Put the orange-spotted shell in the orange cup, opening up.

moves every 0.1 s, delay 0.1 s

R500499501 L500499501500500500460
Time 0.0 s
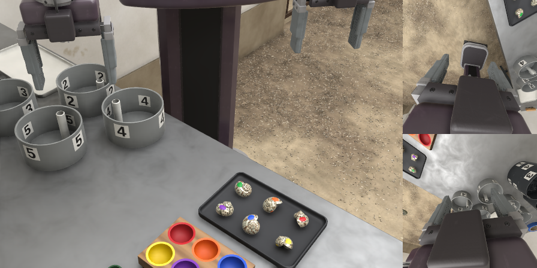C539 R454587395499600501401500485094e458496455 L554590426500600501401500485094e554488480

L500499501500514500460
L500499501500535500460
L498501496498540501478
L493505488496529502500
L488509478495520503500
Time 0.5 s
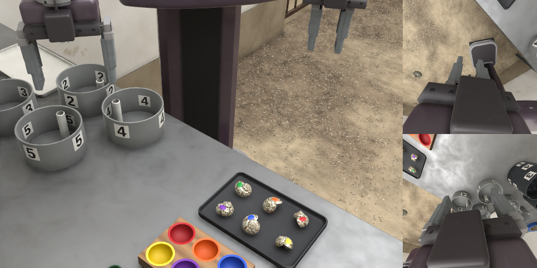C539 R454587395499600501401500485094e458496455 L553590423498600499405499530034e554489478

L484512470495517504500
L482514465495516504500
L481516464494516504500
L481517464493516504500
L481517465493516504500
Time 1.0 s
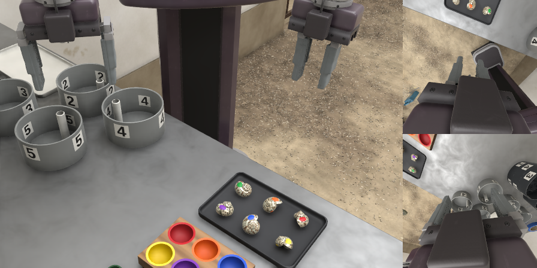C539 R454587394499600501401500485094e458496455 L544598406490599492418497557034e552498466

L482518466493516503500
L482519466493515503500
L482521466493515503500
L483523468492515504500
L484526471492515504500
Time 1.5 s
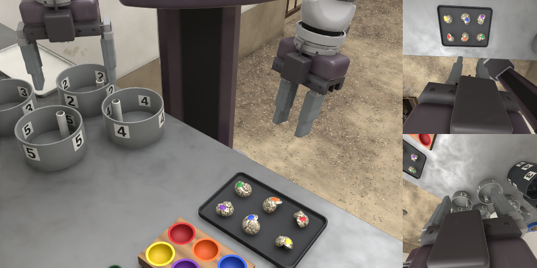C539 R454587394499600501401500485094e458496455 L535610388481597485438500578034e549514454

L486529474492514503500
L489528480492513502500
L494523489492512502500
L498513495494508502500
L500506499496504502500
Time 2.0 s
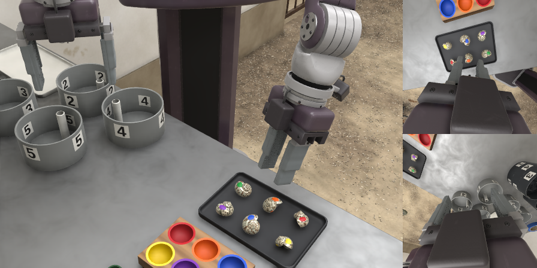C539 R454587394499600501401500485094e458496455 L530622379474594479457508590034e549527448

hold
hold
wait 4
L501498502
hold
hold
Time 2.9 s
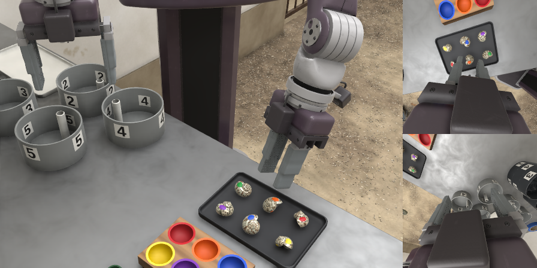C539 R454587394499600501401500485094e458496455 L530622379473594478457509590034e549526448

L500499501500501500500
hold
L500502501
L499515500
L498527498500501500500
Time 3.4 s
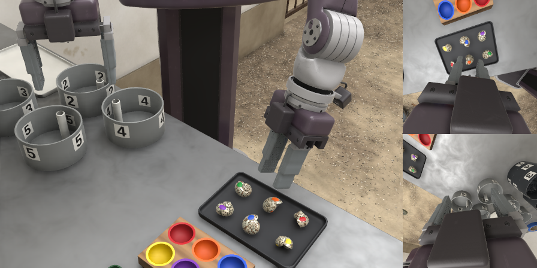C539 R454587395499600501401500485094e458496455 L530625379472594478458509590034e549529447

L497529498
L498522499500501500500
L498515500500501500500
L499510500
L499507501
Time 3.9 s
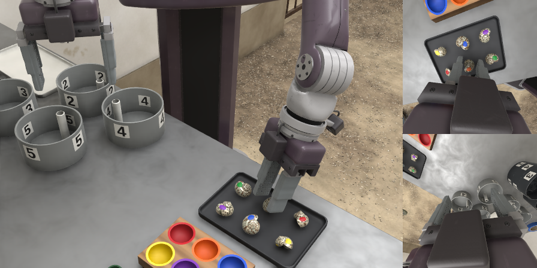C539 R454587394499600501401500485094e458496455 L528636378472594480460508591034e548538445

L500505500
hold
hold
L500499501500500500496
hold
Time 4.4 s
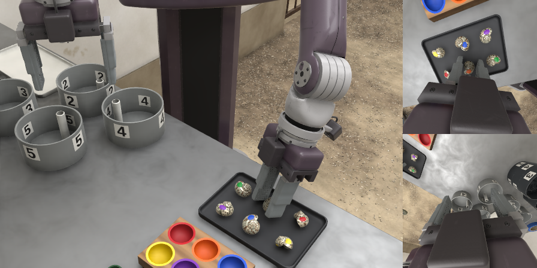C539 R454587394499600501401500485094e458496455 L528638378472594480460508591031e548540444

L500499502500500500496
hold
L501499501500500500496
hold
L501499501500500500496
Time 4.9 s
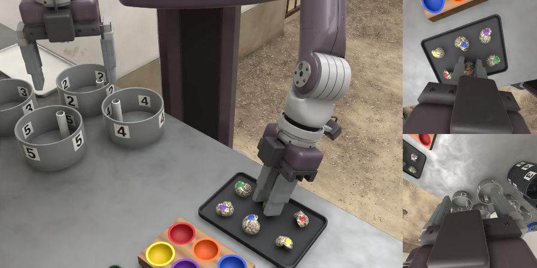C539 R454587394499600501401500485094e458496455 L528638378472594480460508591026e548540444

L500499501499500500505
hold
hold
R501499501500500500460 L501497502
R504497501499500500460 L501488502
R508494502498500500460 L501479501500500499500
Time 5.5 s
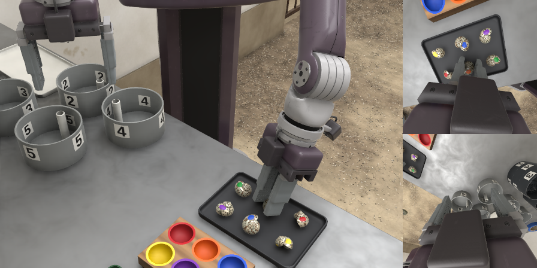C539 R454587394500600501401500485073e458496455 L528637378472594479460509591026e548538445

R512491503497500500482 L502479500498501493500
R515490502497499500500 L503484501496501486500
R516489502497499500500 L503482500492502484500
R516490502498499500500 L501478499488502486500
R516489502498498500500 L498476500484503491500
